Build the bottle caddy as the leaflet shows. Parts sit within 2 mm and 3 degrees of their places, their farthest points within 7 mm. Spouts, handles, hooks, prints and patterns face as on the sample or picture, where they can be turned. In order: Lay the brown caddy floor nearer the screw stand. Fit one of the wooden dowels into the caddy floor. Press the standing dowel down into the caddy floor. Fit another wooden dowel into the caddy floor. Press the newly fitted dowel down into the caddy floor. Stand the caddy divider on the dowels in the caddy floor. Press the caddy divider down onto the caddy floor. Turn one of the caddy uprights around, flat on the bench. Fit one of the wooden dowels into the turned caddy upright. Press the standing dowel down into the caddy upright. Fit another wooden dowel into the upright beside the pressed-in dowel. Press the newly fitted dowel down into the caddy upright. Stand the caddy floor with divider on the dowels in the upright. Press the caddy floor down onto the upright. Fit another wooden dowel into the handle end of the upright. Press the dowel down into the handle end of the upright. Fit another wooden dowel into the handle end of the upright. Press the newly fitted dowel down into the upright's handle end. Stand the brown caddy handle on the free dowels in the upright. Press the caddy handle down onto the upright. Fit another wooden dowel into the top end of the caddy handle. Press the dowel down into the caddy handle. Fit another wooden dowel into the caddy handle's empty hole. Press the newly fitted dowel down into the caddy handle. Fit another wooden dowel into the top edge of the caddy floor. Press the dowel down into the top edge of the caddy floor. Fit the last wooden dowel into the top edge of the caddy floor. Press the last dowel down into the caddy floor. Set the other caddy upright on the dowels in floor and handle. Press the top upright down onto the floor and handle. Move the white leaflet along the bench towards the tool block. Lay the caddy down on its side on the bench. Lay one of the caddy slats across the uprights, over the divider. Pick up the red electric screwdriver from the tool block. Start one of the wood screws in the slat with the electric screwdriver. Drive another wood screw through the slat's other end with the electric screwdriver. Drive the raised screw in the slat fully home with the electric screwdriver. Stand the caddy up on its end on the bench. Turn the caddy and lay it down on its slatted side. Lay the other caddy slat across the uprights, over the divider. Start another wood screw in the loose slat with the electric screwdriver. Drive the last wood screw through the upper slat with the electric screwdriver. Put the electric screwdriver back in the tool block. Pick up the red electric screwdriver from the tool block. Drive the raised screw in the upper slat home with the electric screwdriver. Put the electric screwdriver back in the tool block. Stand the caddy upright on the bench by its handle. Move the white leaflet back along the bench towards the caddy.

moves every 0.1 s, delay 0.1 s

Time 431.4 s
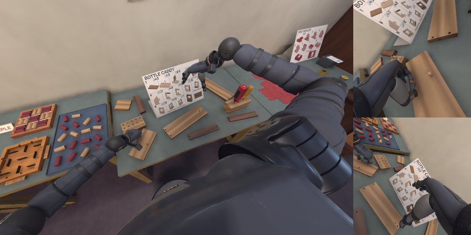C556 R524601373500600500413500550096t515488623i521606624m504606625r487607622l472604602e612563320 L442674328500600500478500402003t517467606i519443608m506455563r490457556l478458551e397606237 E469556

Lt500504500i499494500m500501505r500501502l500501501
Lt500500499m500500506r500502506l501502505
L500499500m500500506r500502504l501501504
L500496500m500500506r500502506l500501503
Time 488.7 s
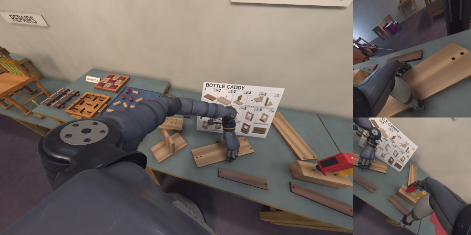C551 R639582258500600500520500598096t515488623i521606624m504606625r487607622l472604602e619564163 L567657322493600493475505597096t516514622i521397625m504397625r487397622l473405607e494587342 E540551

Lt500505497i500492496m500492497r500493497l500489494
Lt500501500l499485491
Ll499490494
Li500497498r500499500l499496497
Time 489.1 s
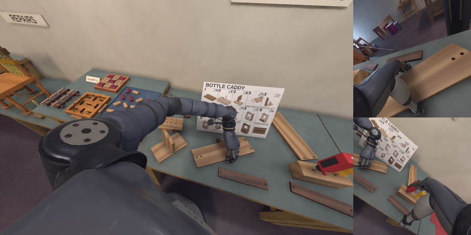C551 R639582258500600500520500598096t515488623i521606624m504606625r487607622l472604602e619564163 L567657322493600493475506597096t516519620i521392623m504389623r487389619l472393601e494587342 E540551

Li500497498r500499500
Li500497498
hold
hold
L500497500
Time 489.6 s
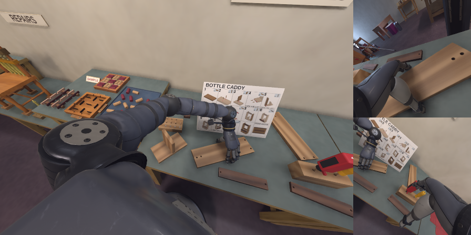C551 R639581258500600500520500598096t515488623i521606624m504606625r487607622l472604602e619564163 L567657322493599493475506597096t516517621i521393624m504389622r487388619l472391599e494587342 E540551

L501493500
L501487501
L501481502e499489506
L501476502e498486508
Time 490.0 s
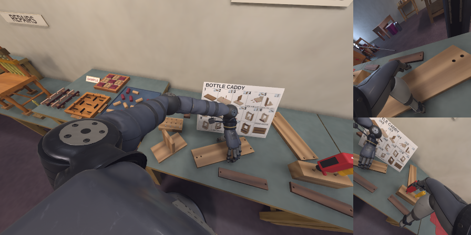C551 R639582258500600500520500598096t515488623i521606624m504606625r487607622l472604602e619564163 L567652323493600493475506597096t516517621i521393624m504389622r487388619l472391599e493584344 E540551

L501473501e497485508
L500478500
L500484500
hold
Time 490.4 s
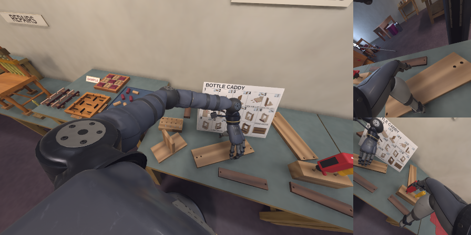C551 R639582258500600500520500598096t515488623i521606624m504606625r487607622l472604602e619564163 L568642323493600493475505597096t516517621i521393624m504389622r487388619l472391599e492579347 E540551

L500497500
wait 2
Li500494497
Li500495497m500507501r500502500
Lt500498501i498497499m500533497r500521502l501508505
Lt500496502i496501500m501557478r500552490l503536508
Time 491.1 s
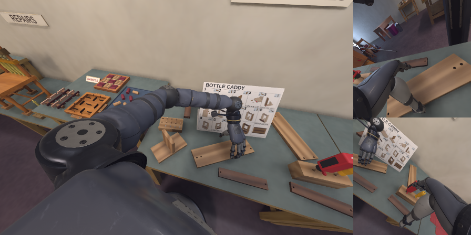C551 R639582258500600500520500598096t515488623i521606624m504606625r487607622l472604602e619564163 L568642323493599493475506597096t516517621i521392623m504393623r487390619l472391599e492579347 E540551

Lt500495502i495502500m502556456r502566461l507564489
Lr503546450l506558462
Lr502519463l502532456
Lm501502493l502507473
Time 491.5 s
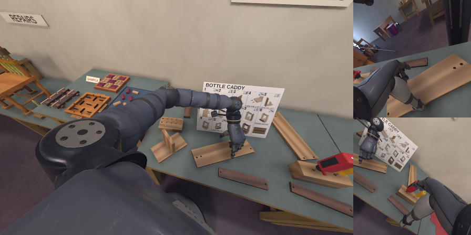C551 R639582258500600500520500598096t515488623i521606624m504606625r487607622l472604602e619564163 L568642323493599493475506597072t516512623i515394623m506455582r489459578l476460579e492579347 E540551

Lm500501494r500501493l501499491
Ll501500496
Lr500499496
hold
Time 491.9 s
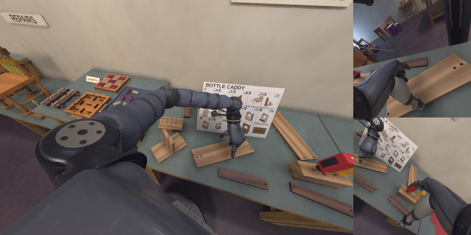C551 R639582258500600500520500598096t515488623i521606624m504606625r487607622l472604602e619564163 L568642323493599493475506597072t516512623i515394623m506457575r490460567l478461561e492579347 E540551

hold
hold
L495500503t500494502i500506502
L490499508500498499500t500485501i500517500
L481498515500496499500t500483498i500518497
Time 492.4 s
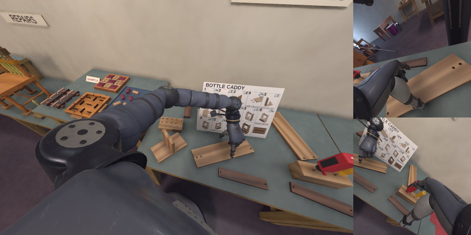C551 R639582258500600500520500598096t515488623i521606624m504606625r487607622l472604602e619564163 L566642324494600493474506596062t516506624i515401625m506457574r490460566l479461560e489579348 E540551

L472498522500495499500t500488496i500514493
L465498528501493498500t500491490i501513484
L461498532501491498500t500489485i501511487e454492512
L459498533501490499500t500489487i501509491
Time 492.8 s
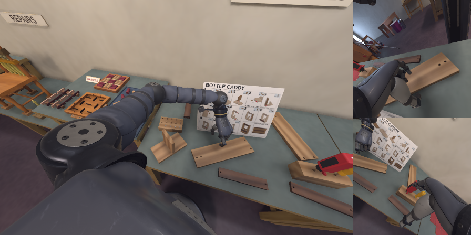C551 R639582258500600500520500598096t515488623i521606624m504606625r487607622l472604602e619564163 L552641335497600493465505593034t516489615i516423610m506457574r490460566l479461560e473578352 E540551

L459498534501490500500t501488492i501509498
L459500534501490500500t501490497i501512500
L460500534501489500500t501489499i501508500
L460500534502488500500i501506500e460491498
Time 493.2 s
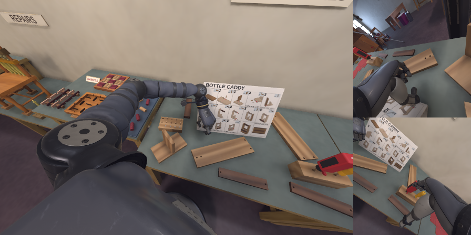C551 R639582258500600500520500598096t515488623i521606624m504606625r487607622l472604602e619564163 L535640350499600495450504587014t517475607i517434608m506457574r490460566l479461560e454575354 E540551

L461500535502487500500t500495500e463489497
L462500536502487499500t501500500i500501499e466491495
L463502535502488500500t500500498i501506497m500500499r500500499l500500498e471493494
L468504531502489500500t500501500i500501500m500499500r500501500l500500499
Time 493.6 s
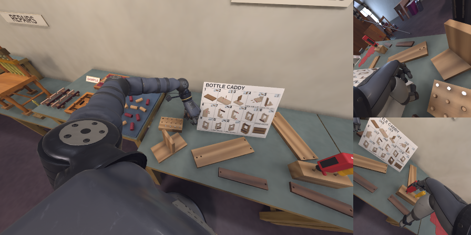C551 R639582258500600500520500598096t515488623i521606624m504606625r487607622l472604602e619564163 L518641365500600497435502576009t518471606i518437607m506457574r490460566l479461560e439571352 E540551

L474507525502491500500t500498499i500503499r500500499
L483508517501493501500t501492497i501506497m500500498r500499498l500499498
L491507510501495501500t500499500i500501500m500500501r500499500l500500501
L496504504t500500501i499497501m500500501r500500501
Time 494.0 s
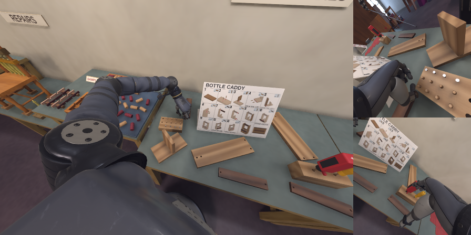C551 R639582258500600500520500598096t515488623i521606624m504606625r487607622l472604602e619564163 L510644373500600499427501568001t518466604i519442605m506457573r490459564l478461558e435571350 E540551

Li499495502l500500501
L500500500
Li500499501
Ll501500500
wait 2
L500502500
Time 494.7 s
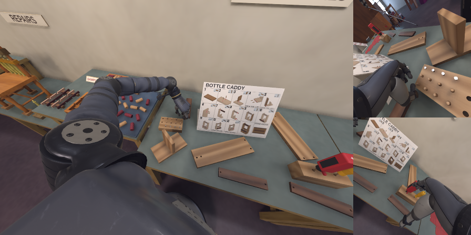C551 R639582258500600500520500598096t515488623i521606624m504606625r487607622l472604602e619564163 L510644374500600500427500568006t518468606i518437608m506456574r490460566l479461559e434571350 E540551

L500505500
L501510500
L501512500
L500513499
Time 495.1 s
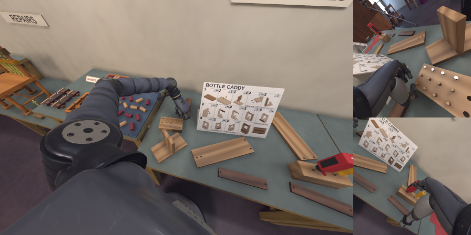C551 R639582258500600500520500598096t515488623i521606624m504606625r487607622l472604602e619564163 L510647374500600500427500568006t518468606i518437608m506456574r490460566l479461559e436573350 E540551

L500512500
L500511500
L500509500500499499500
L500507500
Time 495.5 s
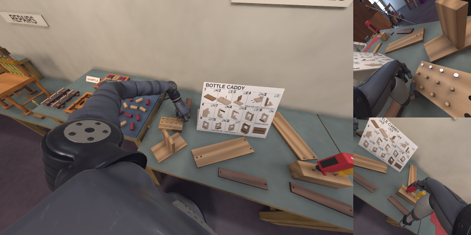C551 R639582258500600500520500598096t515488623i521606624m504606625r487607622l472604602e619564163 L510652374500600500427500568006t518468606i518437608m506456574r490460566l479461559e437575350 E540551

L500505500
hold
hold
Lt500496500i500504500
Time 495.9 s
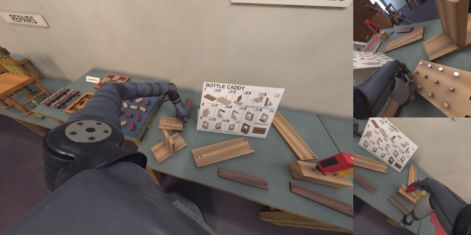C551 R639582258500600500520500598096t515488623i521606624m504606625r487607622l472604602e619564163 L510654374501600500426501567006t518468606i518438608m506456574r490460566l479461559e437576350 E540551

Lt500495500i500505500
hold
Li501505500
Li501504500
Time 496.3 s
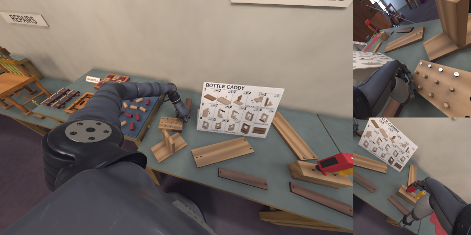C551 R639582258500600500520500598096t515488623i521606624m504606625r487607622l472604602e619564163 L510654374501600499426501567000t518464606i518442607m506456574r490460566l479461559e437576350 E540551

Lt500504500i501504500
Lt500501499i500500499
Lt501497498i500502499m500500497r500500497l500500498
Li500502498
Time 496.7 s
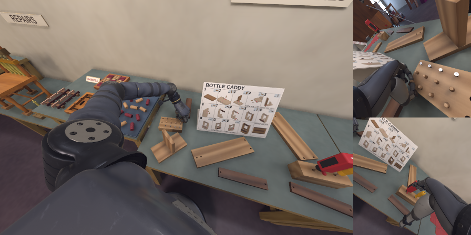C551 R639582258500600500520500598096t515488623i521606624m504606625r487607622l472604602e619564163 L510654374501600500426501567001t517466606i519445607m506456574r490460566l479461559e437576350 E540551

Lt500496499i500503499m500500497r500500497l501500497
Li500504499m500500497r500500497
Lm500500497r500500497l501499498
Lt501496499m500500497r500500497l500500498
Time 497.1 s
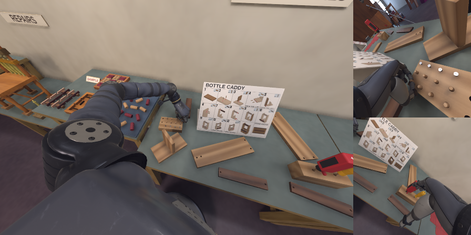C551 R639582258500600500520500598096t515488623i521606624m504606625r487607622l472604602e619564163 L510654374501600499426501567000t517464606i519445607m506456570r490460562l479461556e437576350 E540551

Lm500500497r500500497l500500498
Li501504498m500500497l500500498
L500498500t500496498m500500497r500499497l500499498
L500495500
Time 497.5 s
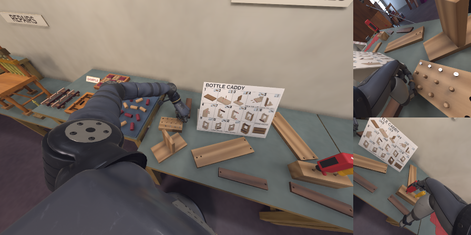C551 R639582258500600500520500598096t515488623i521606624m504606625r487607622l472604602e619564163 L510654374501600500426501567000t518464606i519446607m506456566r490460559l479460553e437576350 E540551

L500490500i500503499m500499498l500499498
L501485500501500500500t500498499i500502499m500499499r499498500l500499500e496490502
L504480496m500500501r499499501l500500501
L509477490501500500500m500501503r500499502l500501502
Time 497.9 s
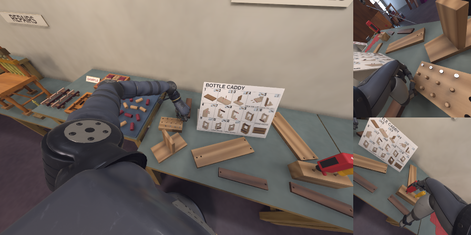C551 R639582258500600500520500598096t515488623i521606624m504606625r487607622l472604602e619564163 L510649374501600500426500567000t517463606i519446607m506455564r490458557l478459552e435572350 E540551

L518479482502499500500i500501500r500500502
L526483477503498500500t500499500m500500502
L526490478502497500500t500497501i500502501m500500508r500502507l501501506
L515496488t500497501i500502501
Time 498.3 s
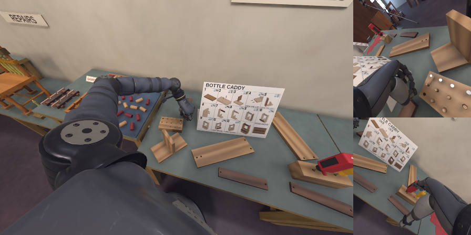C551 R639582258500600500520500598096t515488623i521606624m504606625r487607622l472604602e619564163 L519640366500600504425498566000t518462605i519447607m506456567r490458559l478460554e435570351 E540551

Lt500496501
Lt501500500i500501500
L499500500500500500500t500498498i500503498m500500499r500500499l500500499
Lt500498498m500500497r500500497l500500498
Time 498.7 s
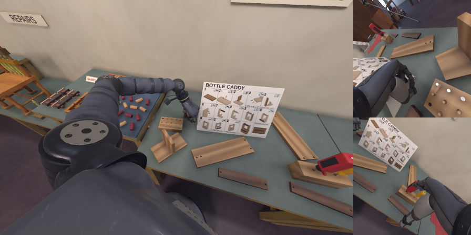C551 R639582258500600500520500598096t515488623i521606624m504606625r487607622l472604602e619564163 L521640364500600504424498565000t518460607i519448608m506457574r490460566l479461559e435570351 E540551

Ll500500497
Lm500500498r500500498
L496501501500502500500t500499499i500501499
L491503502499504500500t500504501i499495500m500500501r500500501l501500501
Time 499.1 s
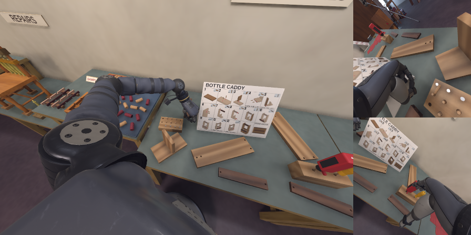C551 R639582258500600500520500598096t515488623i521606624m504606625r487607622l472604602e619564163 L521640364500600504424498565000t517460606i519448608m506457571r490460563l478461556e435570351 E540551

L482507503499509500500t500508501i499490501m500500502r500500502l500500502
L472510505499513500500t500508501i498490500r500499503
L466512506498516501500i499493500m500500502r500500502l500500502
L465512506498517501500t500502500
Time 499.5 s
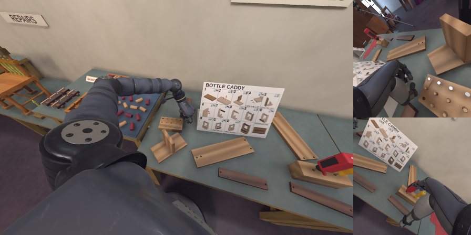C551 R639582258500600500520500598096t515488623i521606624m504606625r487607622l472604602e619564163 L512643366501600503435498576004t517467607i518439608m507457573r490460565l478461558e433571350 E540551

L473510504498514500500r500500501
L482508503499509500500
L491504501499504501500
hold
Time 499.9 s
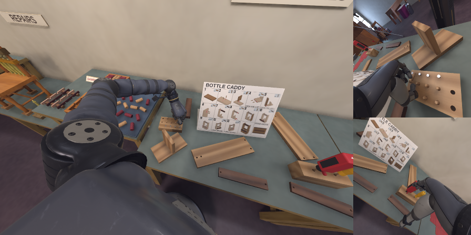C551 R639582258500600500520500598096t515488623i521606624m504606625r487607622l472604602e619564163 L502647367501600500449500586006t517468607i518437608m507457574r490460566l479461559e432572349 E540551

hold
hold
hold
L501502500
L501505500501501500500
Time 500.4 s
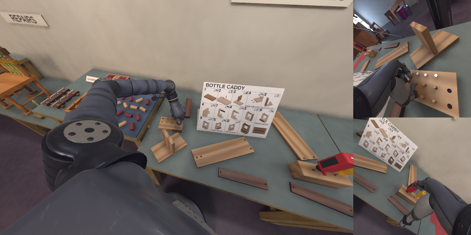C551 R639582258500600500520500598096t515488623i521606624m504606625r487607622l472604602e619564163 L501648367500600500449500586006t517468607i518437608m507457574r490460566l479461559e432572349 E540551

L500508500
L500510499
L500510499
L500509500
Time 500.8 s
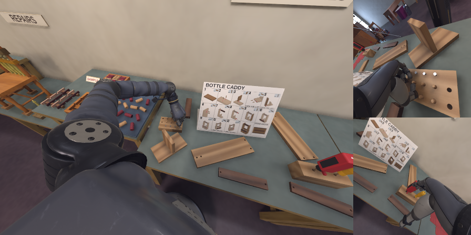C551 R639582258500600500520500598096t515488623i521606624m504606625r487607622l472604602e619564163 L501651367500600500450500587006t517468607i518437608m507457574r490460566l479461559e433574349 E540551

L500507500
L500505500
hold
Li500499501
